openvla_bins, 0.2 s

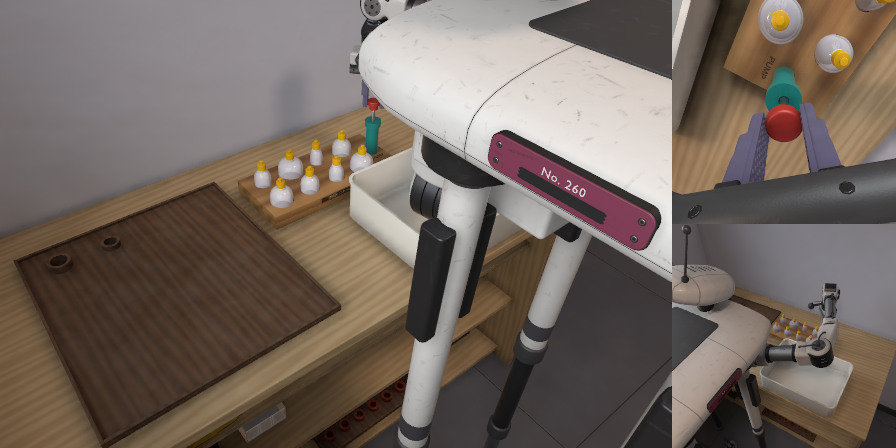R 87 -282 1263, -1 76 64, -98 -13 14, 28. Base. Camera 1528, 1 -77 -64

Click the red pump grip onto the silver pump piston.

128 130 129 128 128 128 88 128 128 128
